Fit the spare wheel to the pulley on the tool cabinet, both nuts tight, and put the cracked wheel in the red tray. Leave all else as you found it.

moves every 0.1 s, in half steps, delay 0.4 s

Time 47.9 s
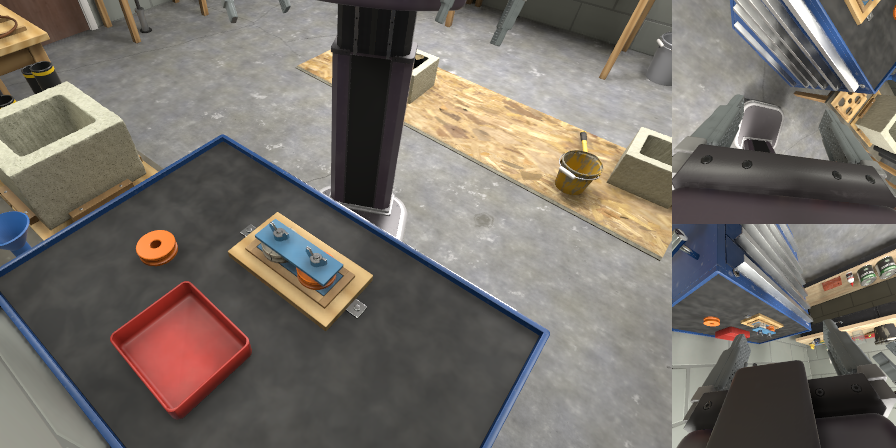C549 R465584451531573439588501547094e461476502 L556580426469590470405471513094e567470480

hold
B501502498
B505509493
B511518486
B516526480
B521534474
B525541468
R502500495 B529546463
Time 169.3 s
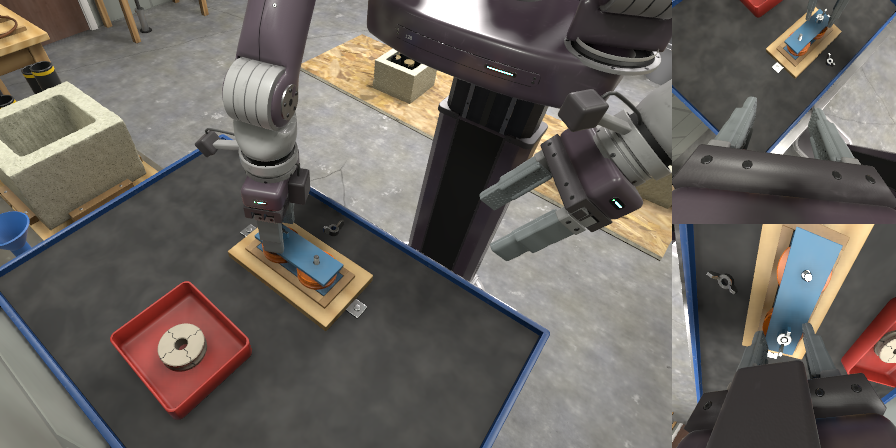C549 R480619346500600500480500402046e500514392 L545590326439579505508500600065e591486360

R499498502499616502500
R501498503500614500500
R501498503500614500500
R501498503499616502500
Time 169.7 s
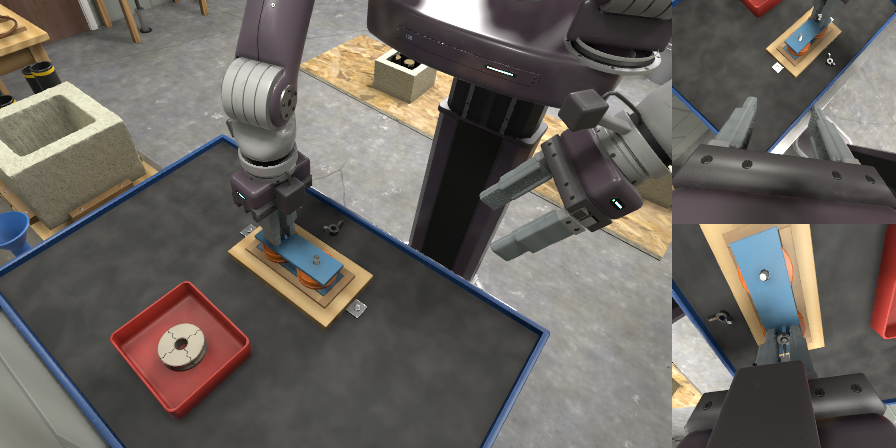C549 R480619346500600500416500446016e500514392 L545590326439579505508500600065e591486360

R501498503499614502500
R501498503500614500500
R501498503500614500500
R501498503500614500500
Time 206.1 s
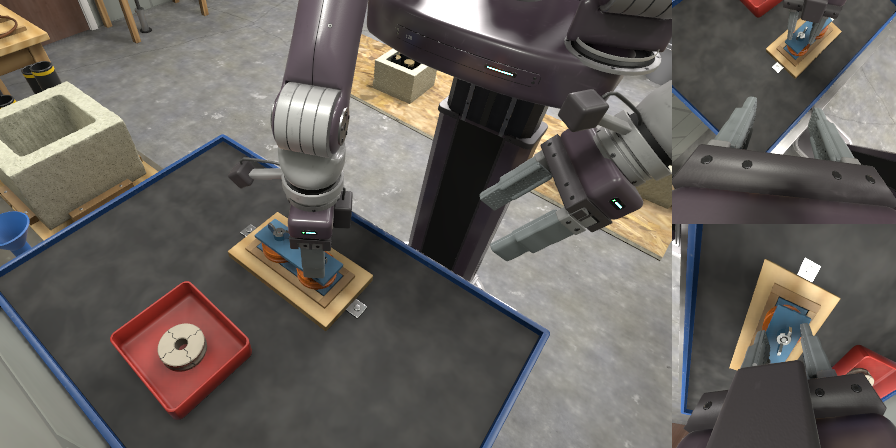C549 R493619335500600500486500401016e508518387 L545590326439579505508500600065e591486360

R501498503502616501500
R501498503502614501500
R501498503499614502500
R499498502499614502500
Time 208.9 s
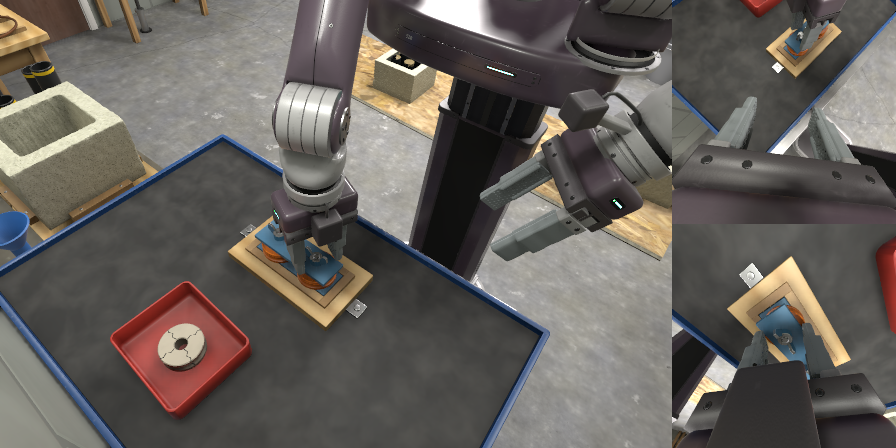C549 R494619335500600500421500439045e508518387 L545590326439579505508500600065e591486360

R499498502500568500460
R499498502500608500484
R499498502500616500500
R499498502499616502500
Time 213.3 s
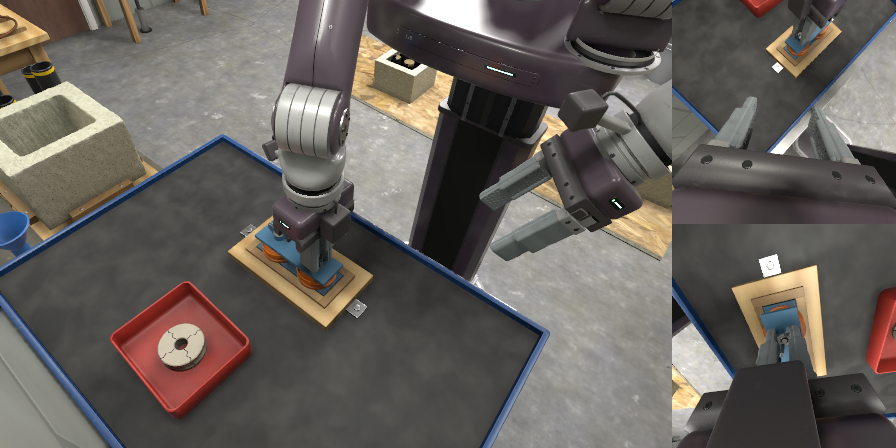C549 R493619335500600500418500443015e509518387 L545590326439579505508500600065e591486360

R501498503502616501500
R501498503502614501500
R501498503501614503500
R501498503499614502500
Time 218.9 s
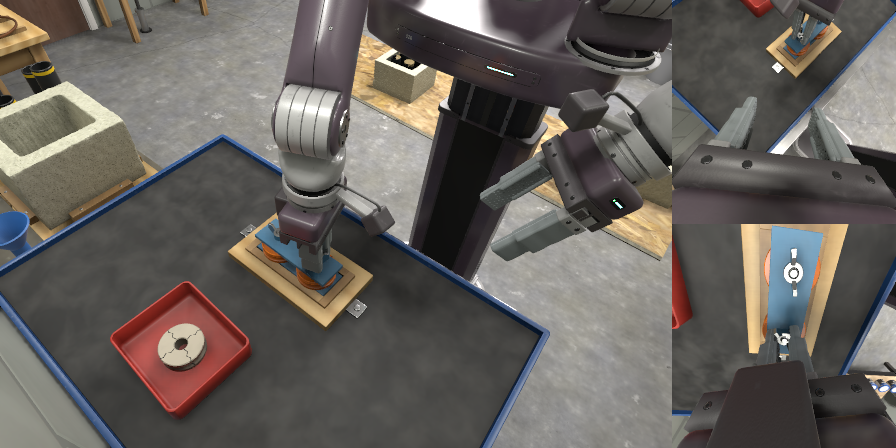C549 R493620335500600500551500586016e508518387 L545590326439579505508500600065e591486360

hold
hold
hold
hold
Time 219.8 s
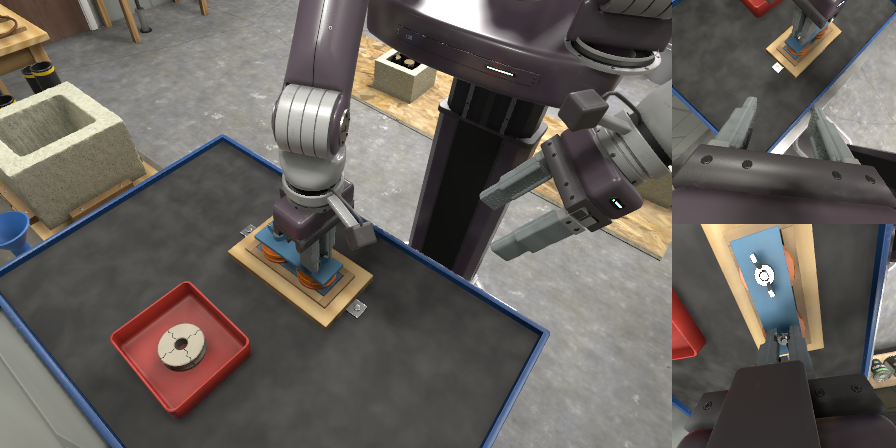C549 R493620335500600499568500573027e508518387 L545590326439579505508500600065e591486360

R501478503
R500460504
R497448512498502499500
R491444524494506495505
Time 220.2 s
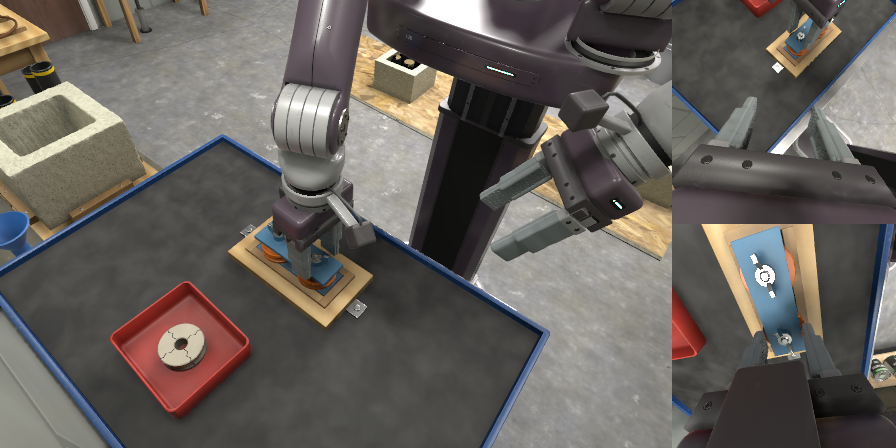C549 R493619335500600499568500573045e508518387 L545590326439579505508500600065e591486360

R482454549484514491500
R475464574478520486505
R469468587475524482500
R467470591473526481504
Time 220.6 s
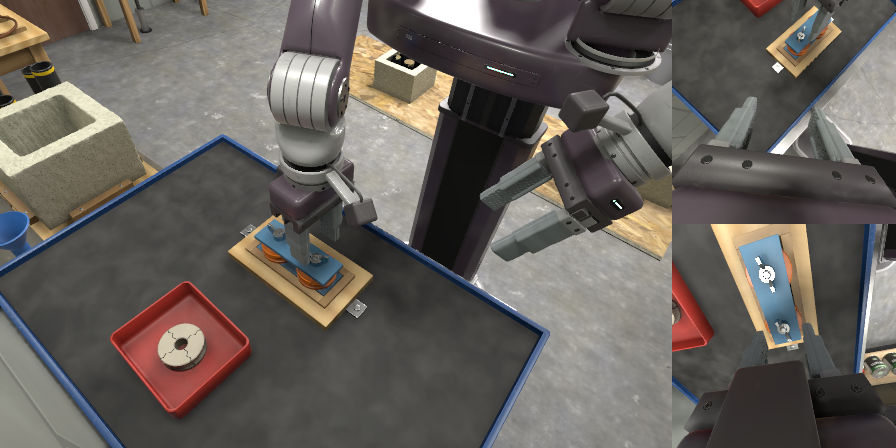C549 R493609337502600497570501572050e508509391 L545590326438579505508500600065e591486360

R467472592473526483500
R465470592473526483505
R466470590473526481500
R466470588473526481504
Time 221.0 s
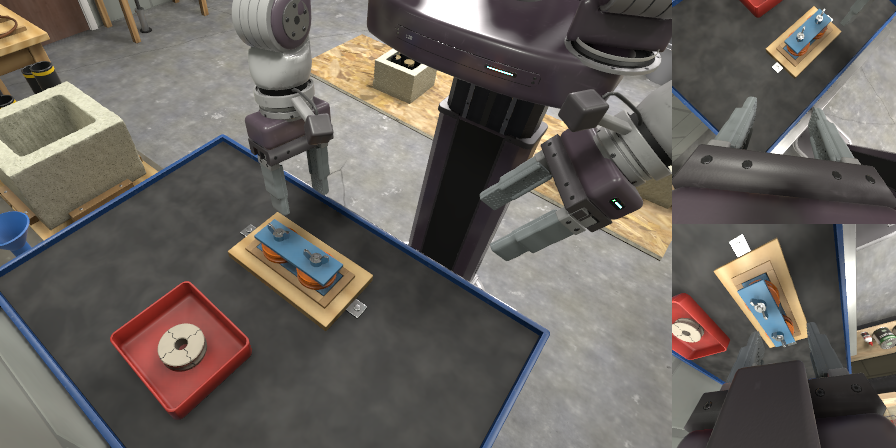C549 R486602354511597477581505558059e502495408 L545590326439579505508500600065e591486360

R469472583474524484500
R471474573478522486500
R478480554483516488500
R486488535488510492500
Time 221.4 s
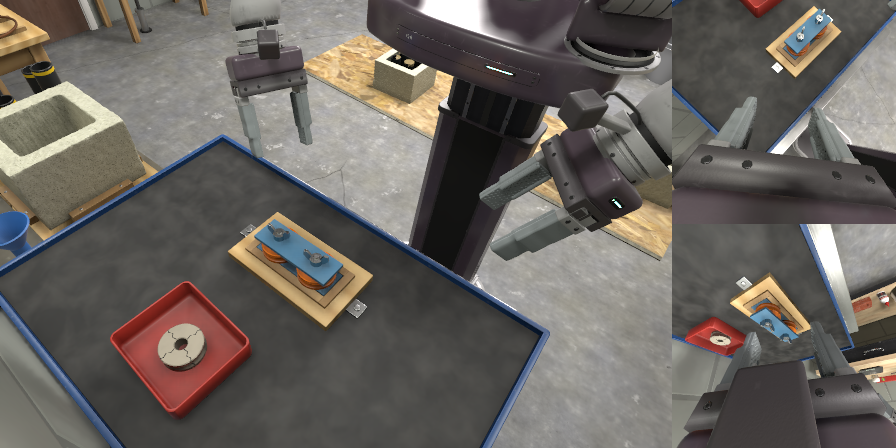C549 R479596374516587454592504540068e499490429 L545590326439579505508500600065e591486360

R494494517
R500498504
hold
hold
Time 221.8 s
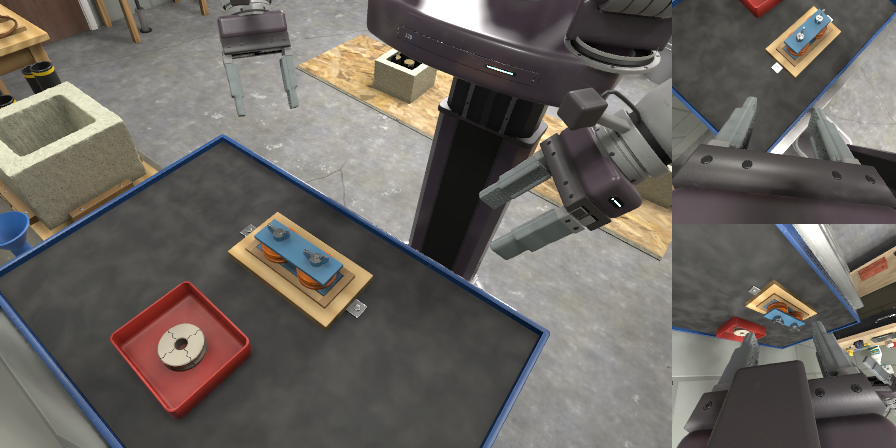C549 R474591387517579441596500527068e498489440 L545590326439579505508500600065e591486360

hold
hold
hold
hold
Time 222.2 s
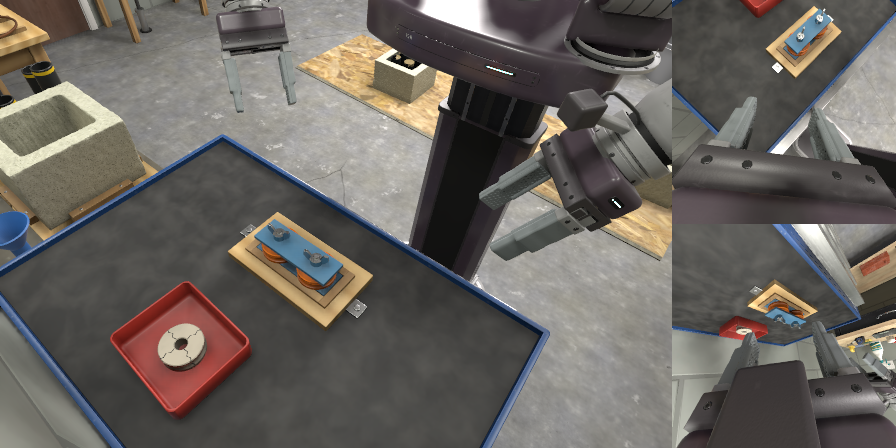C549 R474591387517579440596500527068e498489440 L545590326439579505508500600065e591486360

hold
hold
hold
hold
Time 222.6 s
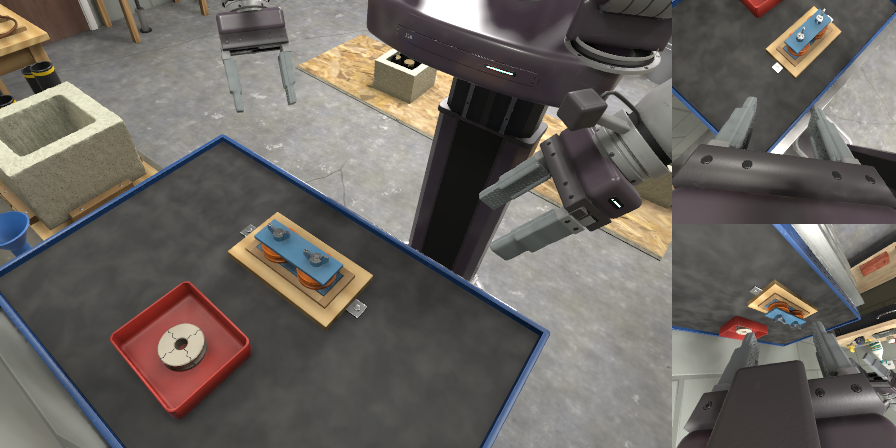C549 R473591387517579440596500527068e498489440 L545590326439579505508500600065e591486360

hold
hold
hold
hold
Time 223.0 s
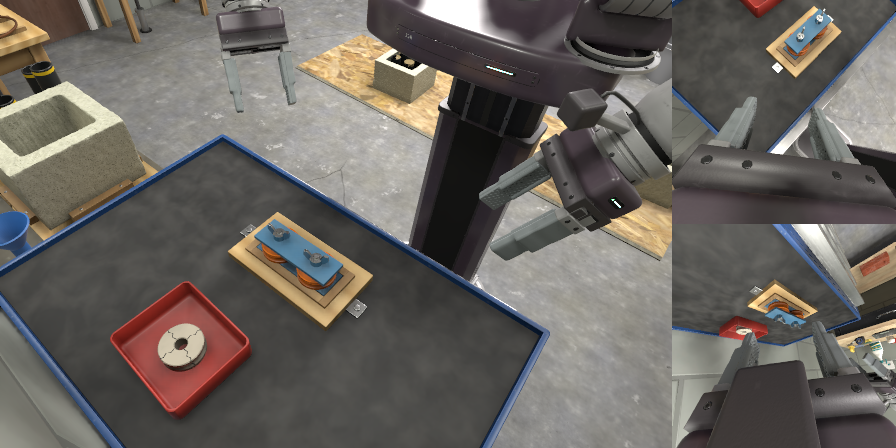C549 R473591387517579440596500527068e498489440 L545590326439579505508500600065e591486360

done
